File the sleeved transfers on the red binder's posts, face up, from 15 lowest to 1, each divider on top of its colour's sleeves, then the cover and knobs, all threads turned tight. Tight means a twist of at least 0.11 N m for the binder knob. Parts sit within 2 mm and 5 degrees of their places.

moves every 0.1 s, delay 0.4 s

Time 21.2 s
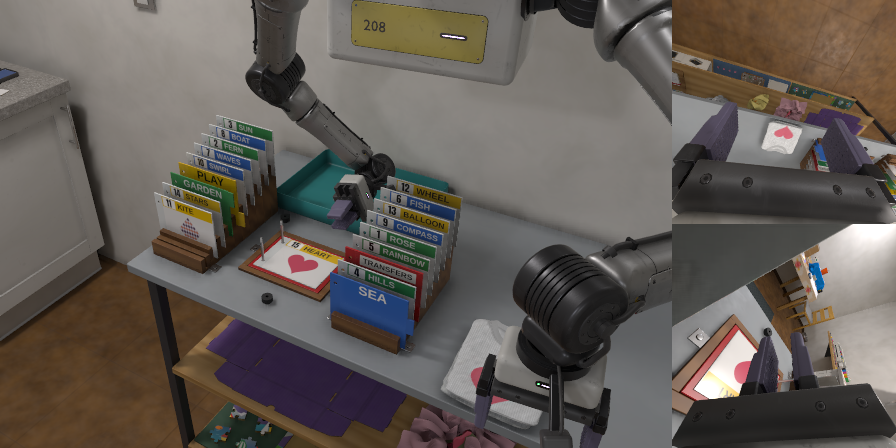C535 R499699535451523416465406495018e466630577 L550641353500600500409500541094e621599394

R472489500514497494500
R471490501515497494500
R470491501515497494500
R470492501515497494500
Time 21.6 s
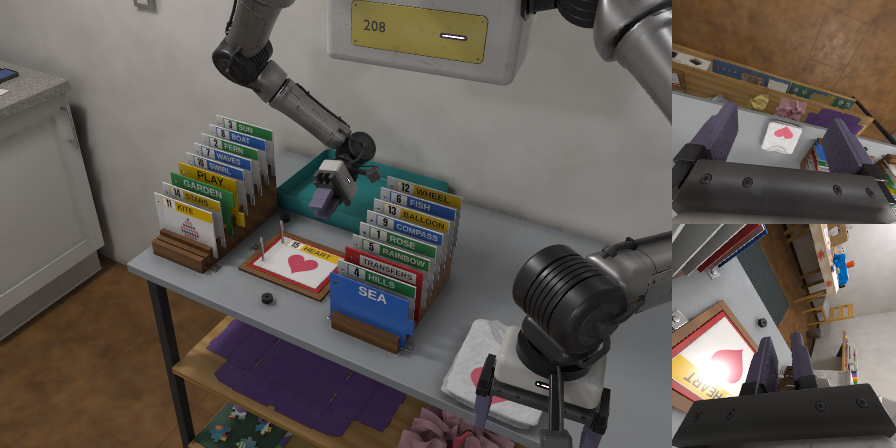C535 R489693535456542420458412477018e448620580 L550641353500600500409500541094e621599394

R468493501516497494500
R468495502516497494500
R469496503516498493500
R469497504517498493500
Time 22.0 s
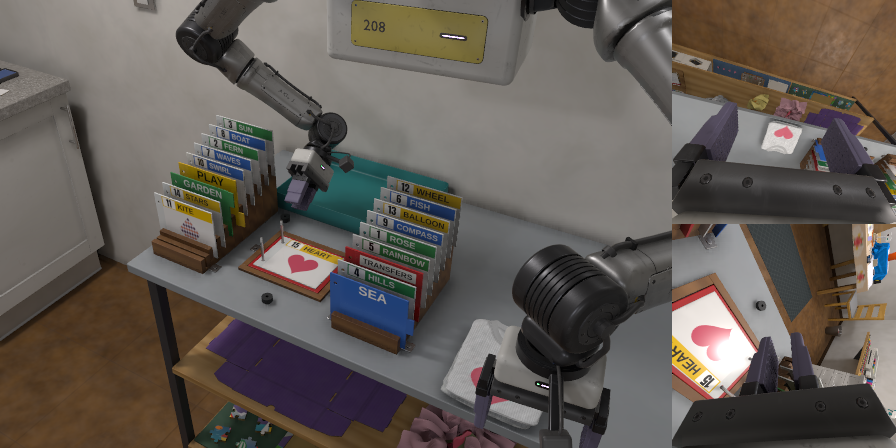C535 R476689536465563430452424456018e431608579 L550641353500600500409500541094e621599394

R468498504517497494500
R470499505516497494500
R471501506516497494500
R472503507515497494500
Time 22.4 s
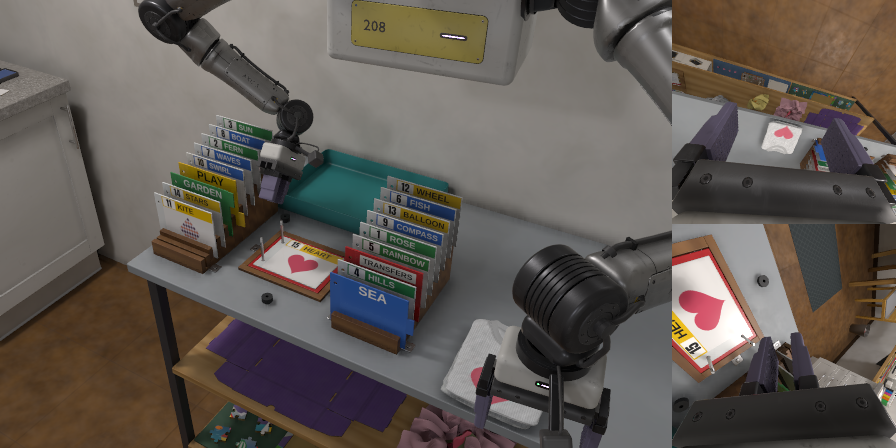C535 R463687537474581447447442438018e416595574 L550641353500600500409500541094e621599394

R474505507515497494500
R476507509514497494500
R478509510513498495500
R480511512513498495500
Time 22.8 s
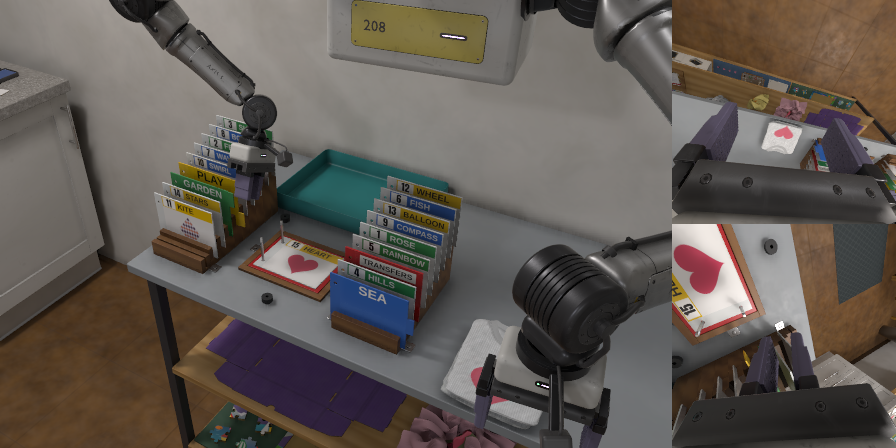C535 R450688540484593466446463424018e405583567 L550641353500600500409500541094e621599394

R483514512512498495500
R485516511510498496500
R488518510508498497500
R490517508507499498500
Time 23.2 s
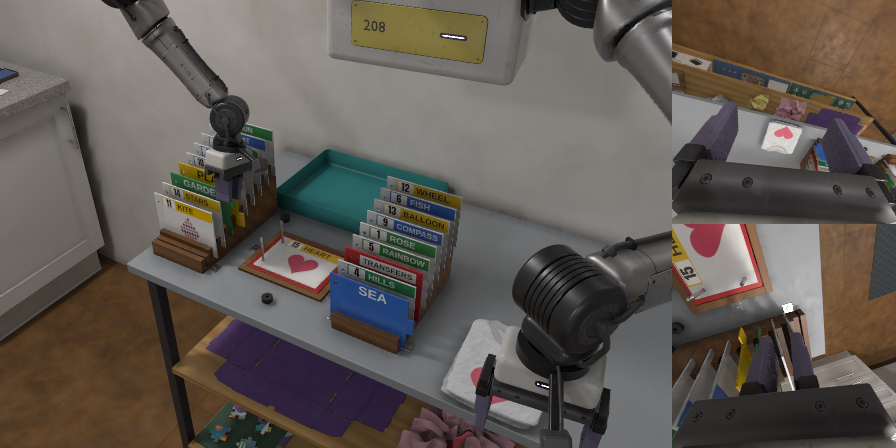C535 R441691544494599485446484417018e401577563 L550641353500600500409500541094e621599394

R492515505505499498500
R495509503
R498503501501500500500
hold
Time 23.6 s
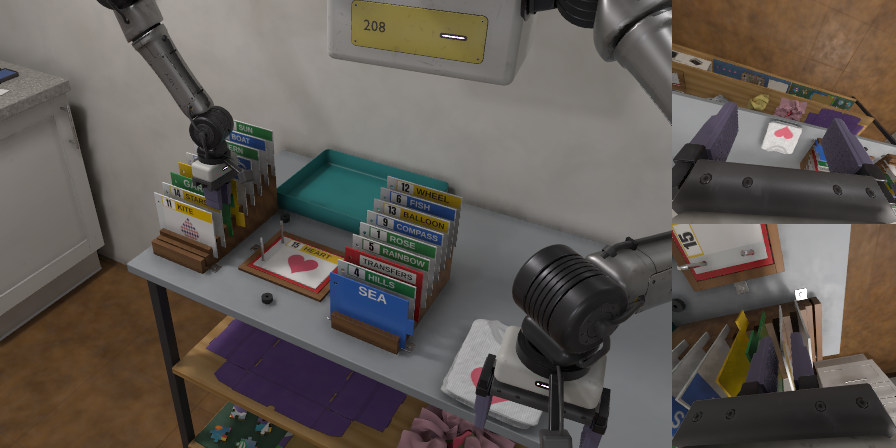C535 R435699549499600497448497415018e401579562 L550641353500600500409500541094e621599394

hold
R500500500500500500482
hold
hold
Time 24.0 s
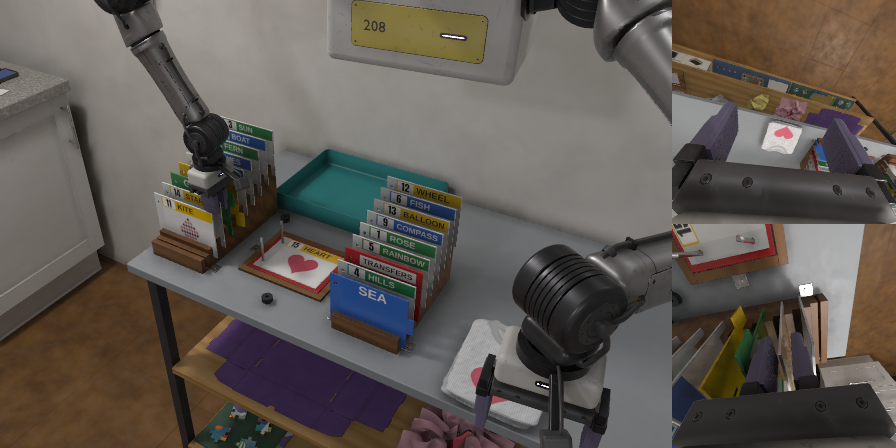C535 R434701549500600500448500415018e402581562 L550641353500600500409500541094e621599394

hold
hold
hold
R500497500
R500481500
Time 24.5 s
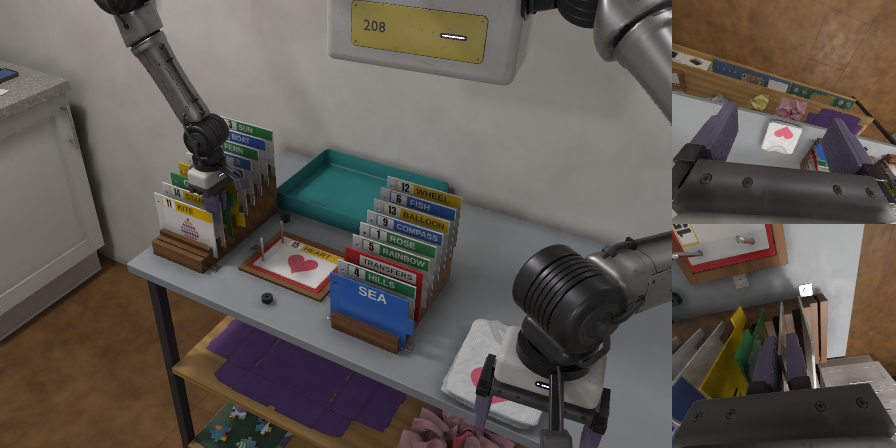C535 R434701549500600500448500415003e402581562 L550641353500600500409500541094e621599394

R501465500
R505460499497500502500
R511465498494500504500
R518470498491500505500
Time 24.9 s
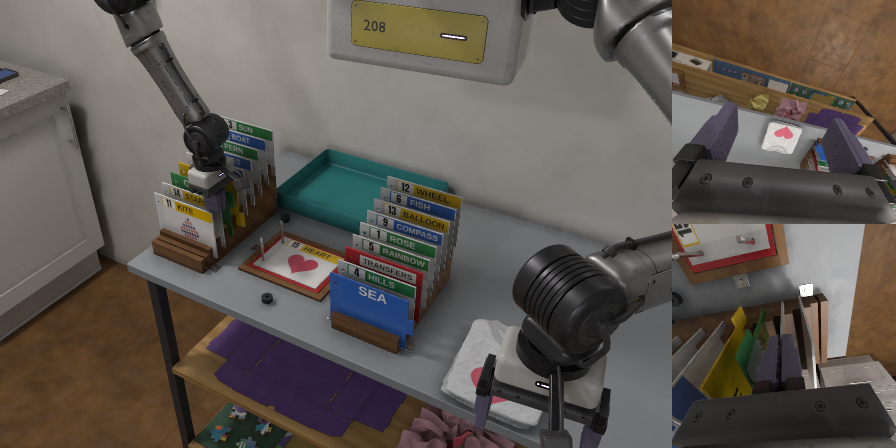C535 R434700549500600500448500415002e401578562 L550641353500600500409500541094e621599394

R523474497488500507500
R527479495486500508500
R531483494484500509500
R532488493483500510500
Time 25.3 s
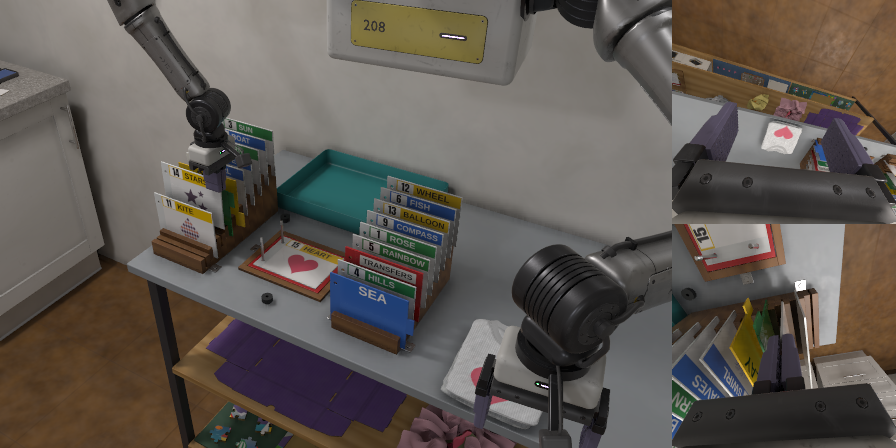C535 R437684549496600494448493415002e398567561 L550641353500600500409500541094e621599394

R534491492483500510500
R535496491483500510500e522541518
R535500491482500510500
R535504491482500510500
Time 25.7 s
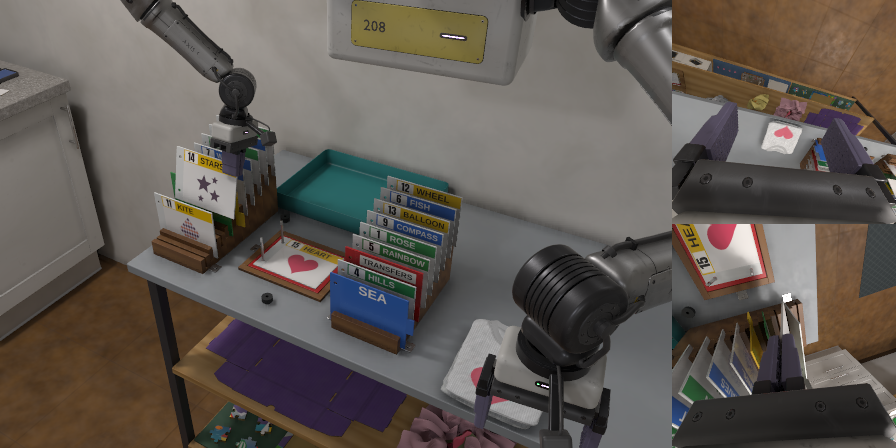C535 R449675547483595474451469419002e402574565 L550641353500600500409500541094e621599394

R535507492483500510500
R535512492483500510500
R534516493483500510500
R533520495483500510500
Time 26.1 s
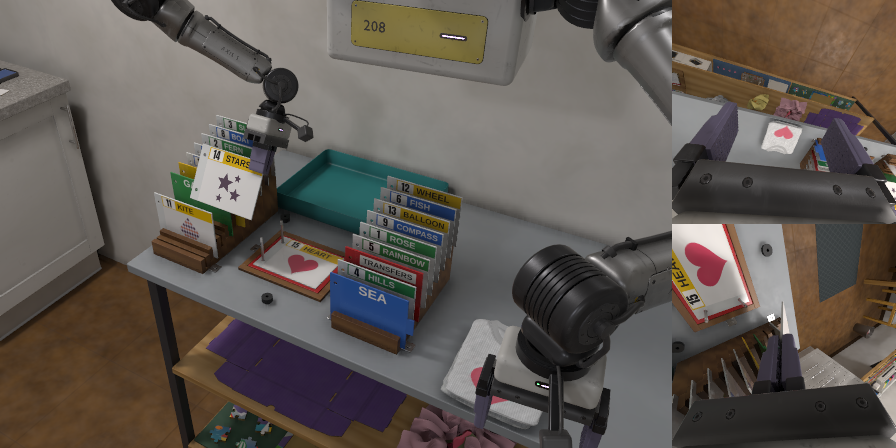C535 R464674543470582451458442430002e413592573 L550641353500600500409500541094e621599394

R532524497483500510500
R530529498483500510500
R527532500484500510500
R524533502484500510500e550535491
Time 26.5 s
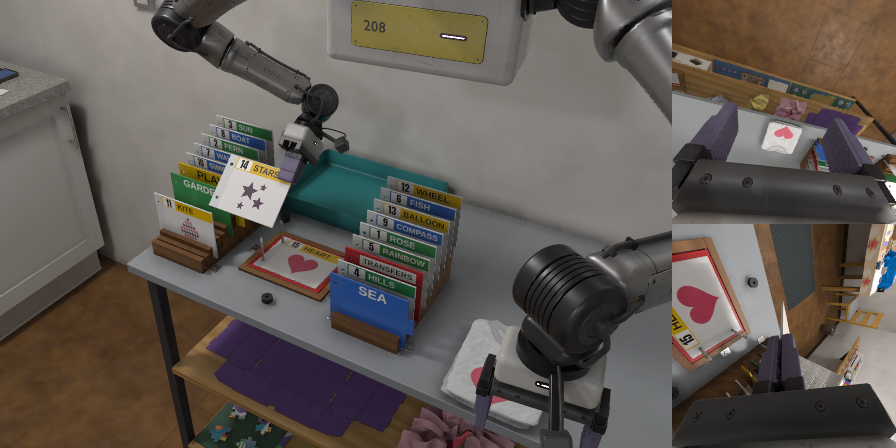C535 R478679539459561433468421448002e431610579 L550641353500600500409500541094e621599394

R522534504485500509500
R518534503486500508500e556526490
R515532504488500508500e559520491
R512529505491500506500e556516489
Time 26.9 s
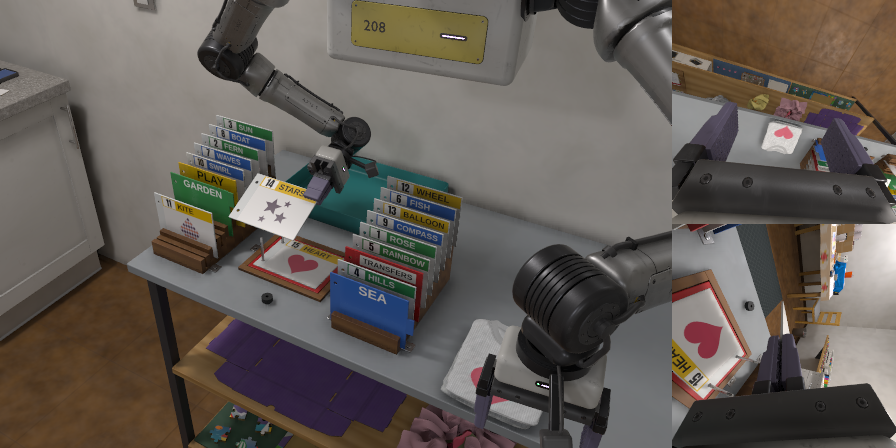C535 R491692539451536420482407470002e453625578 L550641353500600500409500541094e621599394

R509525504493500504500
R504518503
R500511501
R498506501501501501500
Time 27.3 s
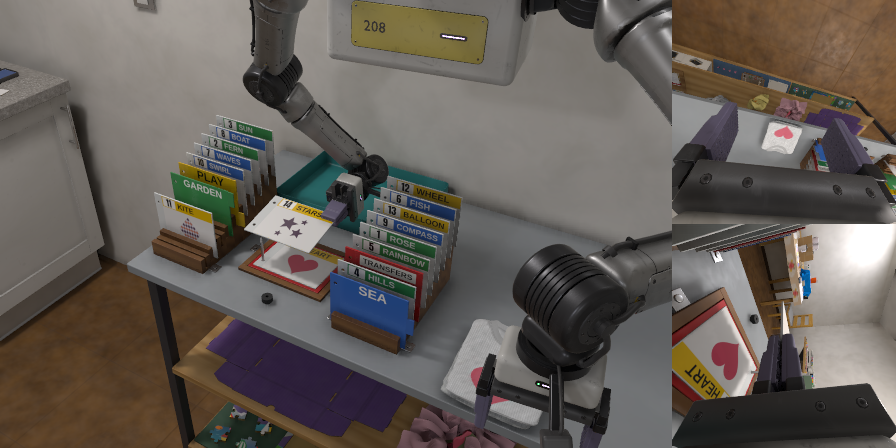C535 R499706540448512415494401490002e477635572 L550641353500600500409500541094e621599394

hold
hold
hold
hold
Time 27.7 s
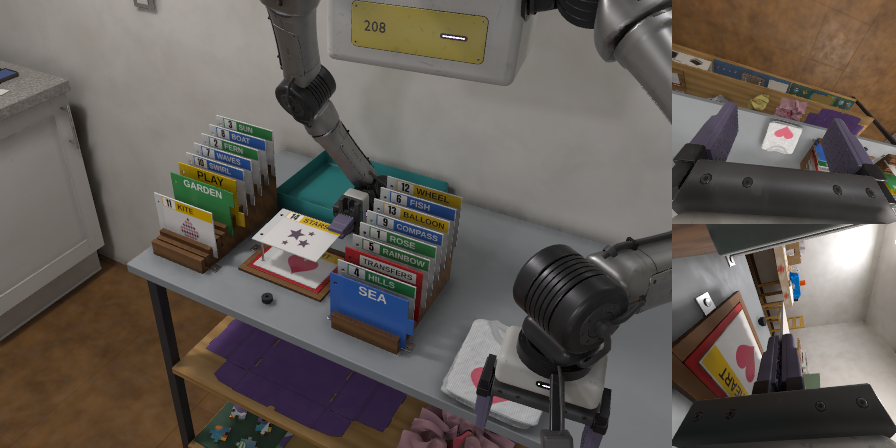C535 R500712541448507415496400494002e486638567 L550641353500600500409500541094e621599394

hold
R500500500498499497500
R500502500496499493500
R498503500495500489500
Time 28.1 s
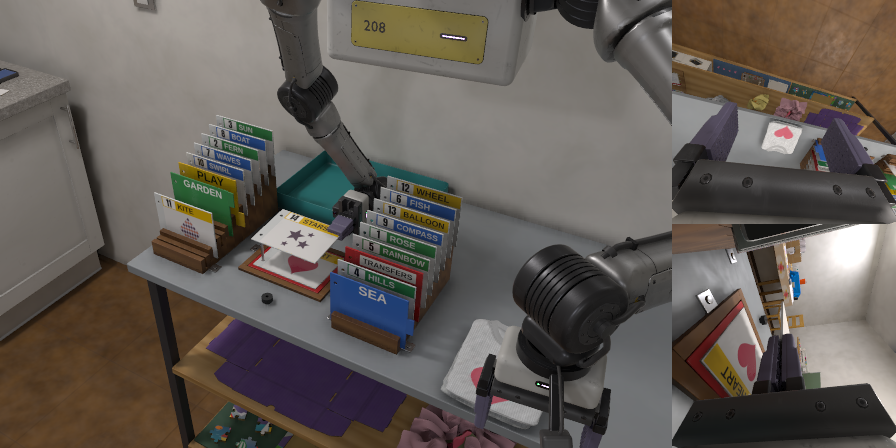C535 R500713541448507415497400494002e487638567 L550641353500600500409500541094e621599394

R498504499494501486500
R496504500494502487500
R496504500495501489500
R497503500497501492500
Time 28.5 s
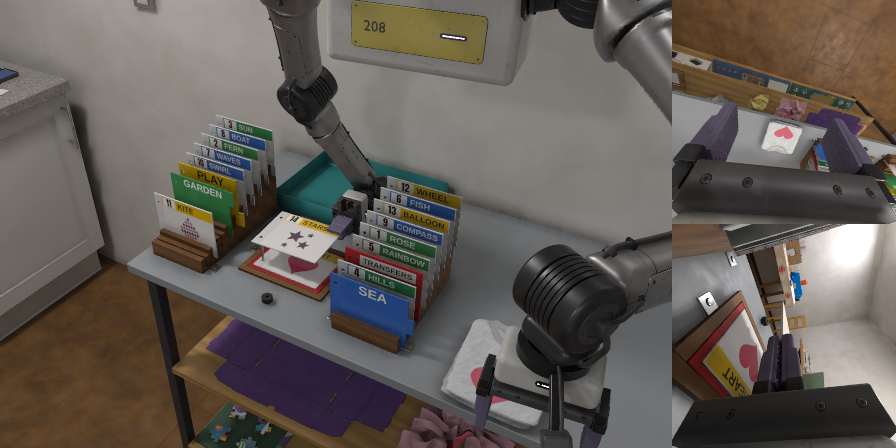C535 R500713541449507414490401498002e487638567 L550641353500600500409500541094e621599394

R498502500498501495500
hold
hold
hold
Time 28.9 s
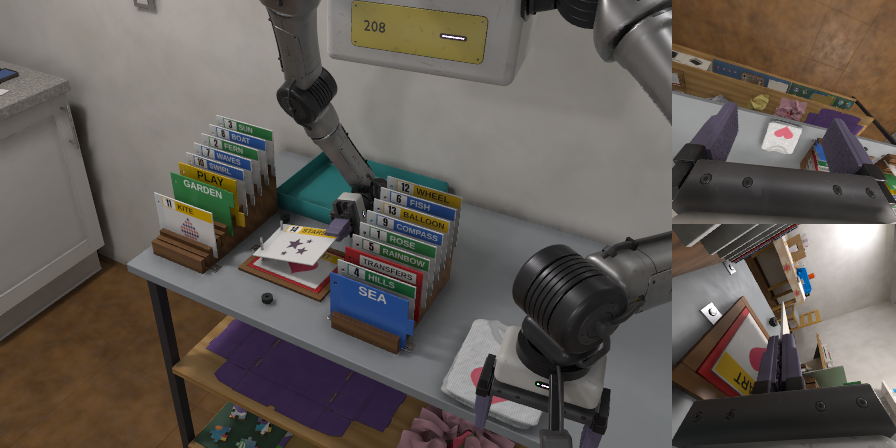C535 R499715541449509415472404506002e486639566 L550641353500600500409500541094e621599394

R500500500500500500516
hold
hold
hold
hold
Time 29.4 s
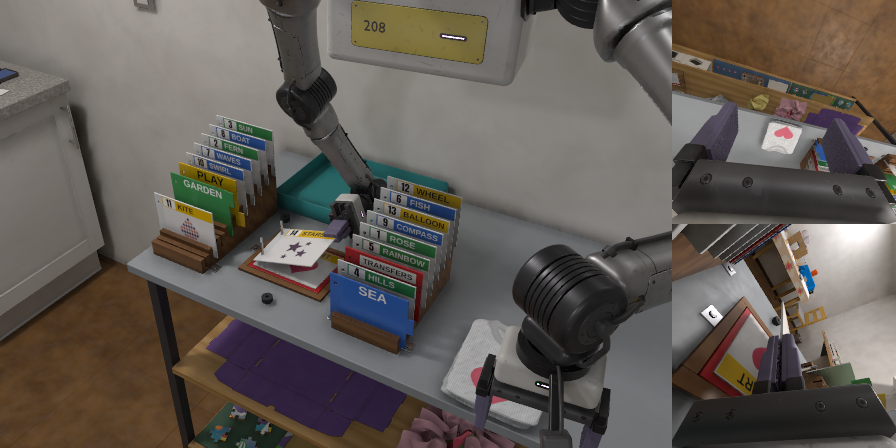C535 R498715541448510415470405508002e486639566 L550641353500600500409500541094e621599394

hold
R507500496
R520500488
R524494486
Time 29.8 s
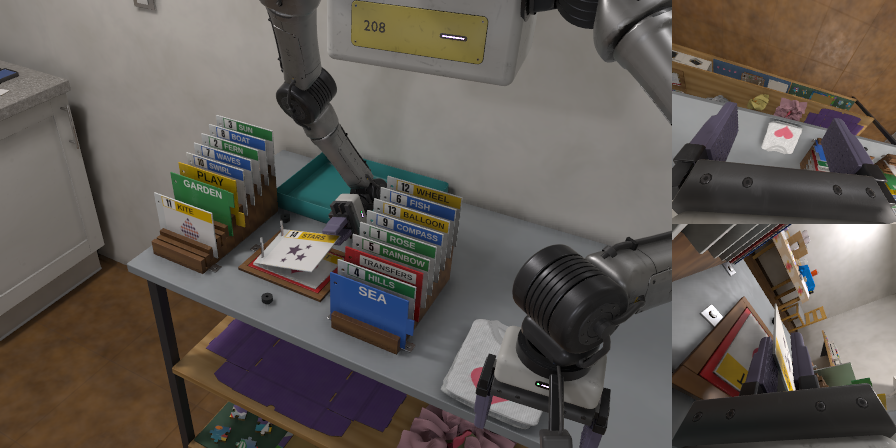C535 R498715541448510415470405508018e486639566 L550641353500600500409500541094e621599394

R515483492
R502474499502499499500
R497470500504499498500
R497469498506498498500
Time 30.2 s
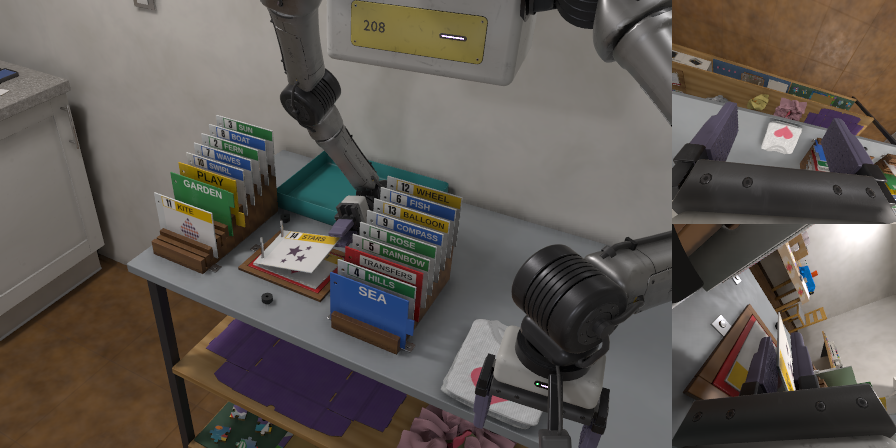C535 R505714536448510415469405508018e489639565 L551641353500600500409500541094e621599394

R497470497509498497500
R496470497511498496500
R496470497513497495500
R499471495514497494500
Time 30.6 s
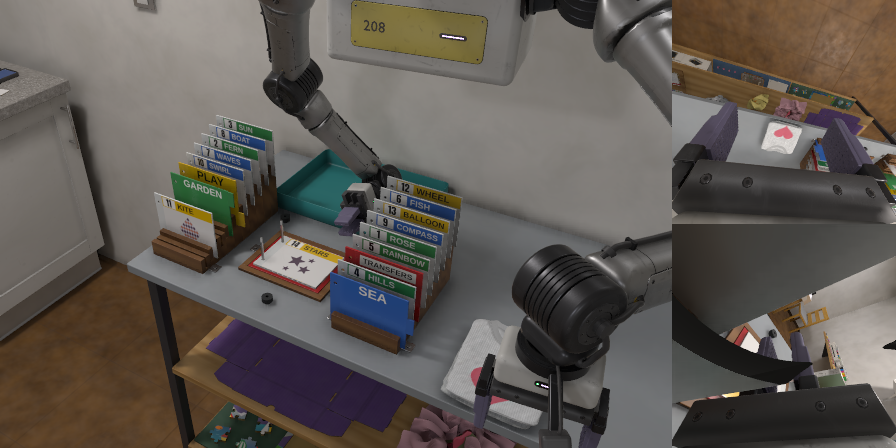C535 R505703536449516415467406502018e475633574 L550641353500600500409500541094e621599394

R502473494515497493500
R506475493516497493500
R509477492517496493500
R513480491518496493500
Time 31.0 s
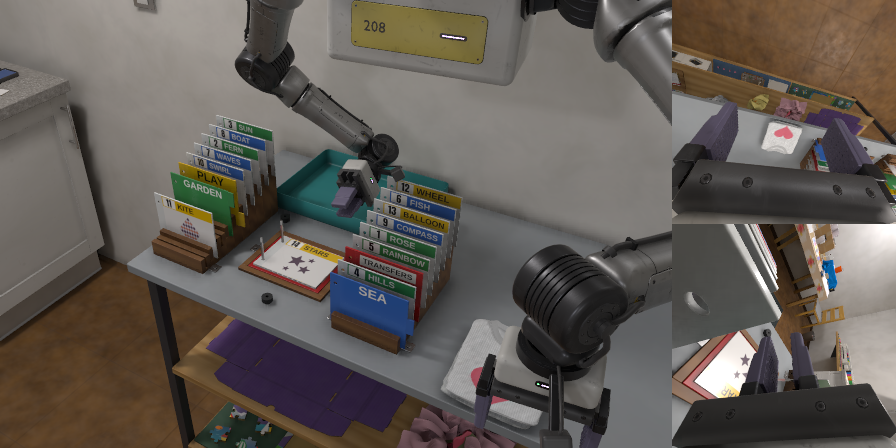C535 R504690534454535418460410483018e461624582 L550641353500600500409500541094e621599394

R518483490518497493500
R523486489518497493500e506502501
R527489488518497493500
R530492488517497493500
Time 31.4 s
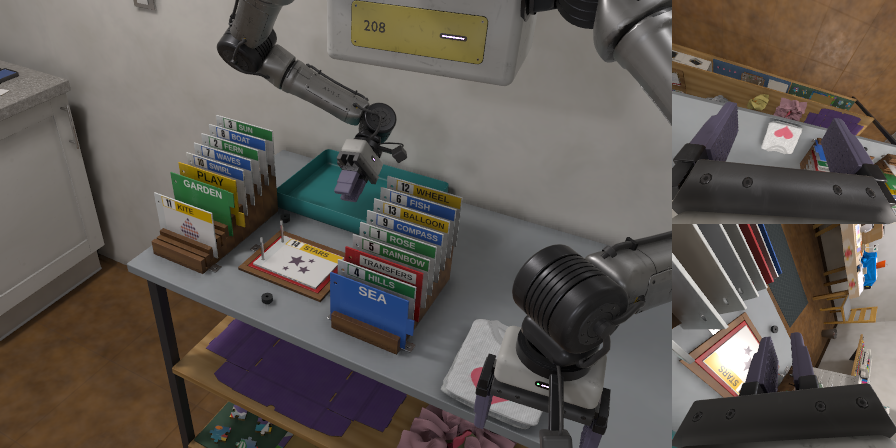C535 R507680531463560429452422459018e454618586 L550641353500600500409500541094e621599394

R533495488518497493500
R534498488518496493500
R535501487518496493500
R536504488517497493500e536518488
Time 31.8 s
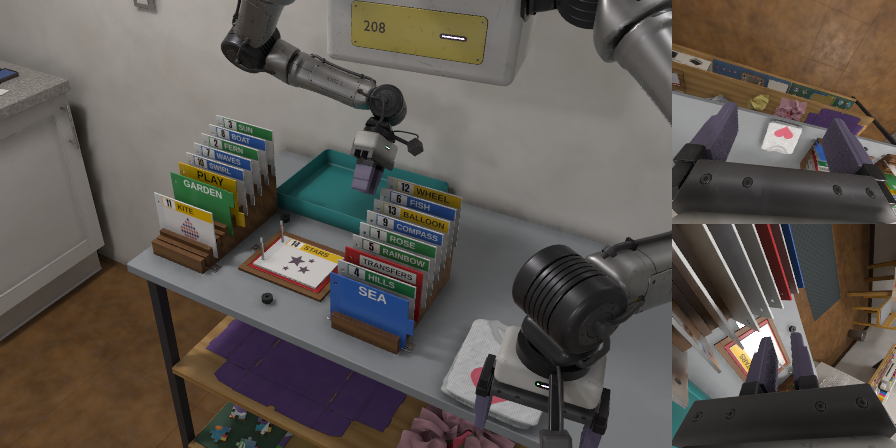C535 R518675526474580446447441439018e459620586 L550641353500600500409500541094e621599394

R536506488516497493500e537518485
R534510488516497494500e537517483
R532513489515498494500
R530516489513498495500
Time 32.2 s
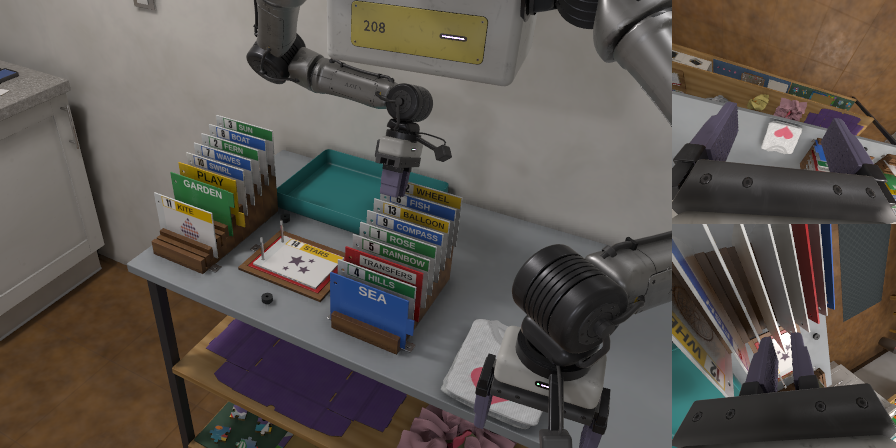C535 R533675520485594468446465424018e474626583 L550641353500600500409500541094e621599394

R526520490511498496500
R522521491510498496500
R516520492508499497500
R510515494505499498500
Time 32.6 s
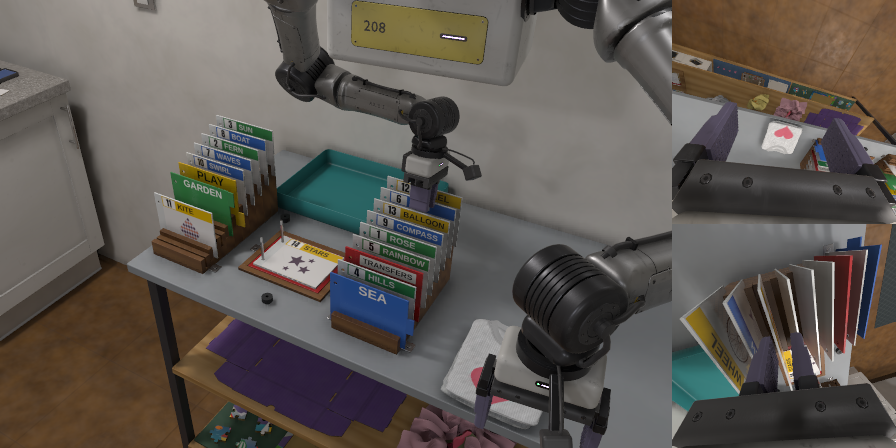C535 R547681515495599488446487417018e489633575 L550641353500600500409500541094e621599394

R504507497
hold
hold
R500499500500500500482
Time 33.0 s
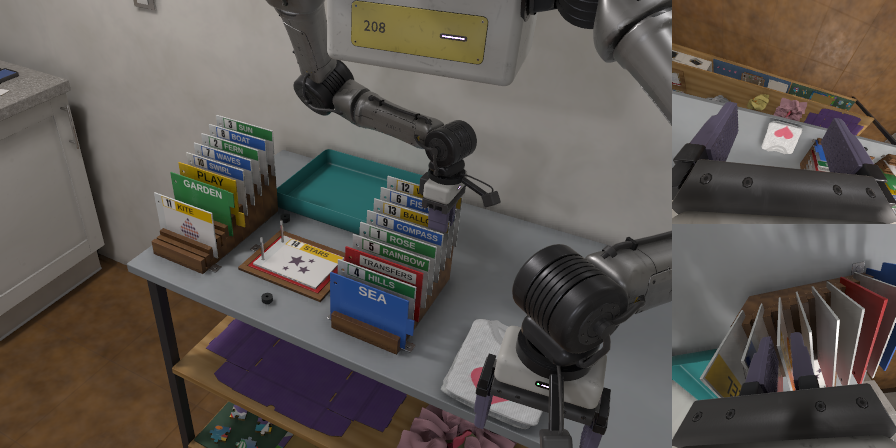C535 R554689512499600500448499415018e496636569 L550641353500600500409500541094e621599394

hold
hold
hold
hold
hold
